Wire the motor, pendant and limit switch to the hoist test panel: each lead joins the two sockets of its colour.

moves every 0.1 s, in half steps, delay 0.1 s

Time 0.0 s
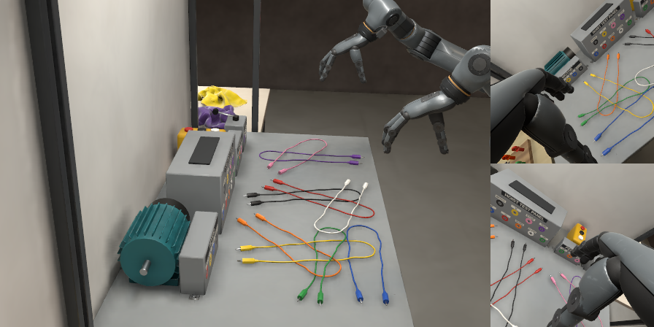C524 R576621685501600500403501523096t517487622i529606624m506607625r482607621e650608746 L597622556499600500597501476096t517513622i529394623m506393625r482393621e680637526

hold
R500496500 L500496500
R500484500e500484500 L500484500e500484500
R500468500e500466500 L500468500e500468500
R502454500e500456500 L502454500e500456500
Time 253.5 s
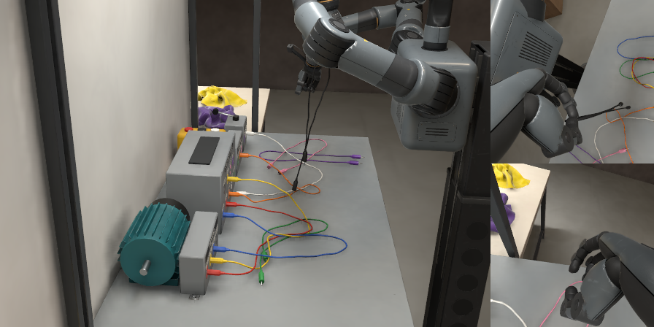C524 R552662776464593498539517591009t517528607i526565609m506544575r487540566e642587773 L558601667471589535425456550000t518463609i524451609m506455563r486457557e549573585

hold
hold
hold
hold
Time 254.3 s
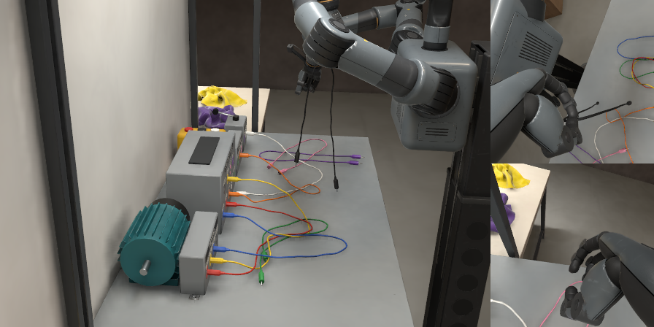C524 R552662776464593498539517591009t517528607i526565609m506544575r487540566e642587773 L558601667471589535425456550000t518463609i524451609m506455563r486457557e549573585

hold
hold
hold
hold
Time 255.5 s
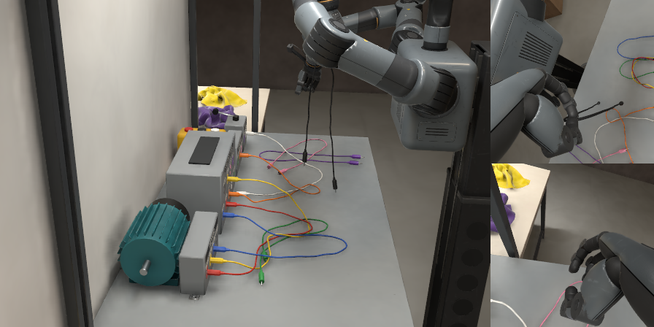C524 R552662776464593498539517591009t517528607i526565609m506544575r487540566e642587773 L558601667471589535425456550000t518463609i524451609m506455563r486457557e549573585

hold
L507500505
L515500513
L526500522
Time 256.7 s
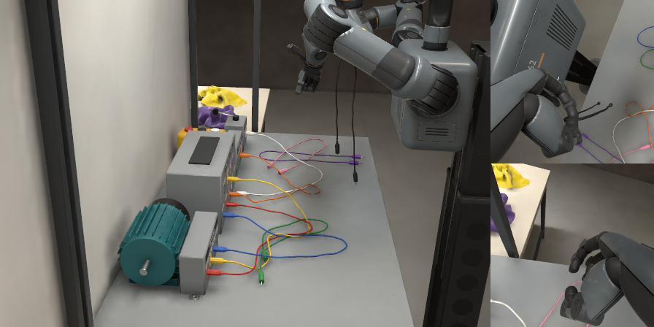C524 R552662776464593498539517591009t517528607i526565609m506544575r487540566e642587773 L579603685471589535425456550000t518463609i524451609m506455563r486457557e551568604

L536526515
L524532504t501488493i499511491
L513536491
L500542476
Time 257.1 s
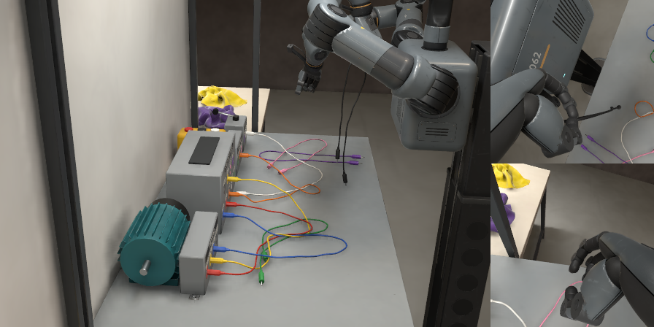C524 R552662776464593498539517591009t517528607i526565609m506544575r487540566e642587773 L585609687472590535425457551000t518463609i524451609m506455563r486457557e551568607

L486548461
L471554445498500498500
L459560432
L454566422498500498500t501487493i499512491
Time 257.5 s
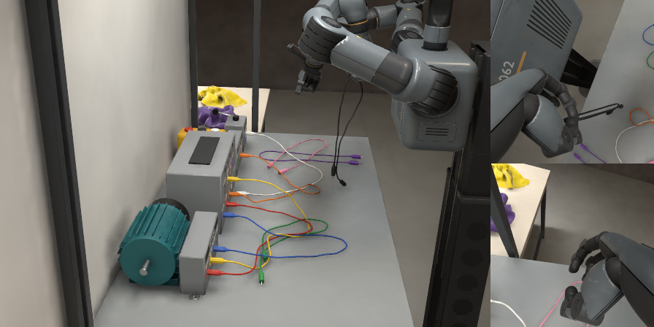C524 R552662776464593498539517591009t517528607i526565609m506544575r487540566e642587773 L579622675473590534425458551000t518463609i524451609m506455563r486457557e546576595

L456572416496500498500t501485491i499514489
L461576411494500499500t502483490i499516487
L470576414494500499500t502480488i499518485
L480578416494500497500t503479486i499519483
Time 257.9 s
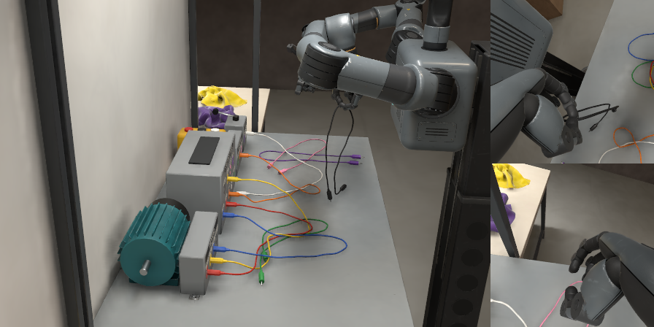C524 R552662776464593498539517591009t517528607i526565609m506544575r487540566e642587773 L571638656474591532424460552000t518463609i524451609m506455563r486457557e547587574

L488580417492500497500t503477484i498521481e525532425
L496582420490500497500e526528435
L507586421489500495500e529528441
L517588422487500495500e527532447
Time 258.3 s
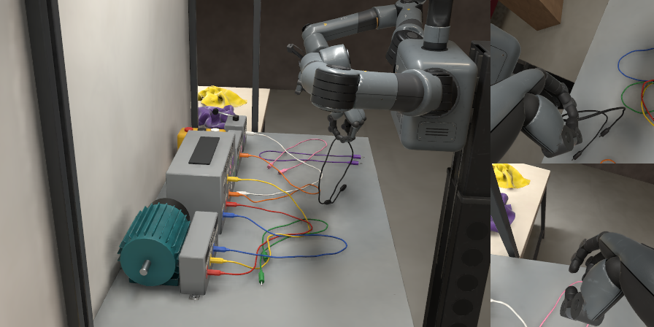C524 R552662776464593498539517591009t517528607i526565609m506544575r487540566e642587773 L570657638477594526423466554000t518463609i524451610m506455563r486457557e553594559

L525590423487500495500e526534457
Re504506502 L533590425487500495500
L541592424487500493500
L545590423487500493500
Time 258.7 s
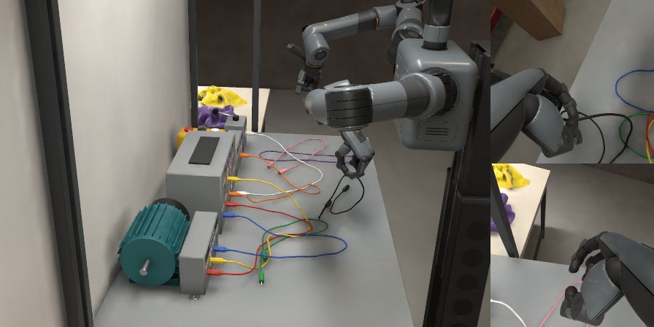C524 R552662776464593498538517591009t517528607i526565609m506544575r487540566e642588774 L577677621481597518422474557000t518463609i524451610m506455563r486457557e559602549

L545588419487500495500
L541580424489500495500
L538572430491500495500
L532564437492500497500
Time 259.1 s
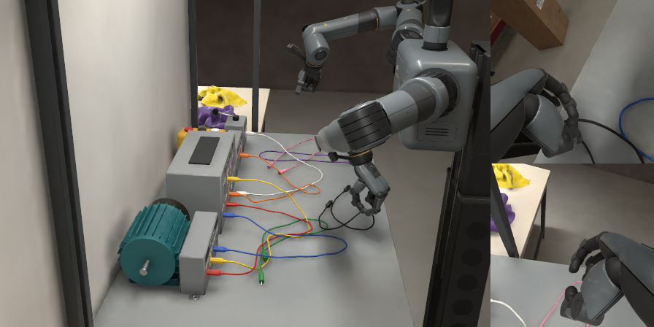C524 R552662776464593498539517591009t517528607i526565609m506544575r487540566e642588774 L586695604484598510421481559000t518463609i524451610m506455563r486457557e567608541

L529556443492498499500
L525550447494498499500
L520542456496500498500e519502484
L516534460e515498491
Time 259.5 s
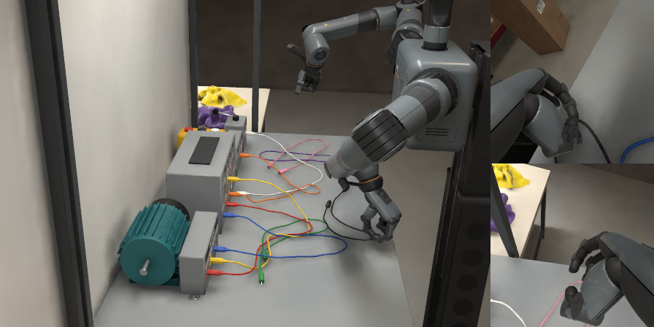C524 R552662776464593498539517591009t517528607i526565609m506544575r487540566e642588774 L591705594485599506421484559000t518463609i524451610m506455563r486457557e572610537

L515526466498500498500
L512518475t503478486i499519482
L506512481t502482489i499516486m500500499r500500499
L503506490t501486492i499513490
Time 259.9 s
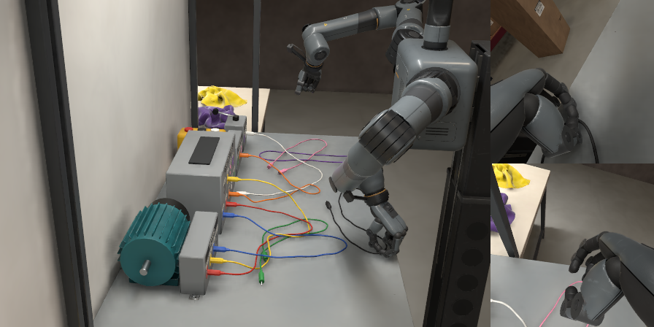C524 R552662776464593498539517591009t517528607i526565609m506544575r487540566e642588774 L593711587486599505421486559000t518463609i524451610m506455563r486457557e575610535

Lt501488493i499511491
hold
Lm500500501
Lr500500501
Lt500493495i500505494m500501503r500501503
Lt500502498i501493498m500500506r500501505
Lt499508499i501485499m500501509r500503507
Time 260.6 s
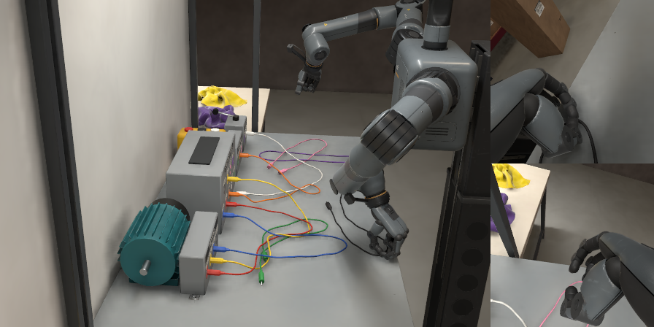C524 R552662776464593498539517591009t517528607i526565609m506544575r487540566e642588774 L594711587486599505421486559000t518463609i524451609m506455563r486457557e576609534

Lt499510500i501484501m500499507r500501506
Lm500500506r500501505
Lm500501504r500500504
Lt500501500m500501503r500501503
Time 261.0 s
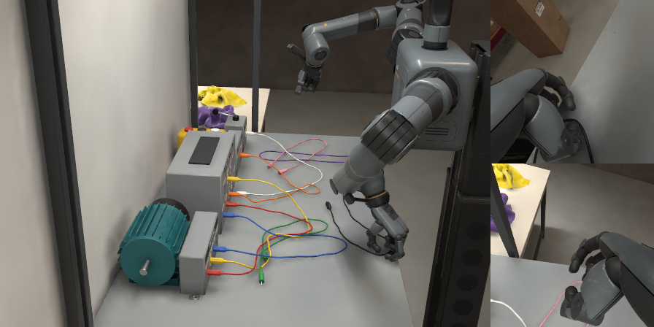C524 R552662776464593498539517591009t517528607i526565609m506544575r487540566e642588774 L594711587486599505421486559010t517472607i526435608m506455573r487459565e576609534

hold
L500500502i500501500
hold
L498498504
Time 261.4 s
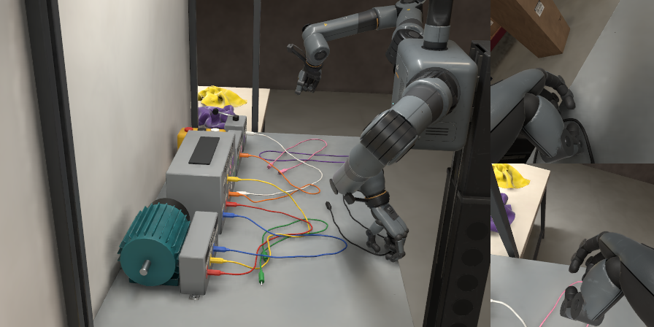C524 R552662776464593498539517591009t517528607i526565609m506544575r487540566e642588774 L594711587486599505421486559010t517472607i526435608m506456575r487460567e576610535

hold
L500494502
L500492502
L500486498
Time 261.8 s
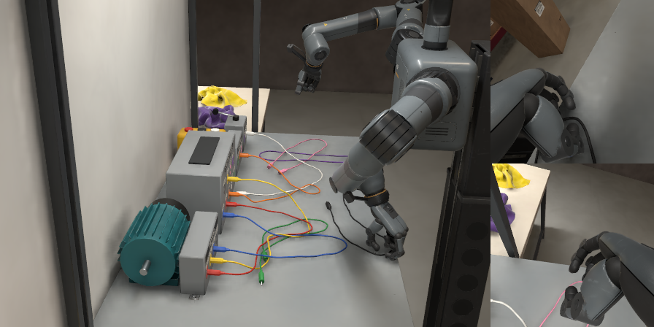C524 R552662776464593498539517591009t517528607i526565609m506544575r487540566e642588774 L594710588486599505421486559010t517472607i526436608m506456575r487460567e576609535

L495478494
L472464503
L443452515
L418456530
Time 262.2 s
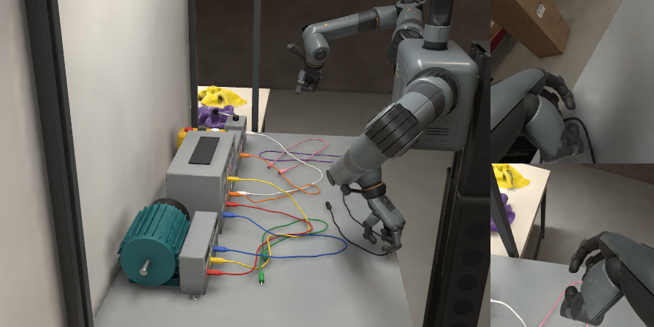C524 R552662776464593498539517591009t517528607i526565609m506544575r487540566e642588774 L588703588486599505421486559010t517472607i526436608m506456575r487460567e577604534

L402466543
L401474558
L408476563
L431470553e454498541
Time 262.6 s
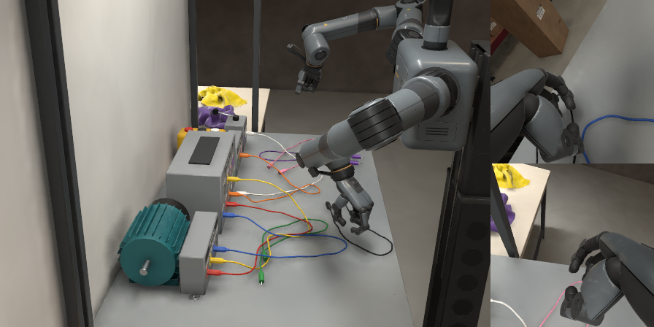C524 R552662776464593498539517591009t517528607i526565609m506544575r487540566e642588774 L567696600487599505421487559010t517472607i526436608m506456575r487460567e566605542

L455466534e472486527
L479478516
L494494505
hold
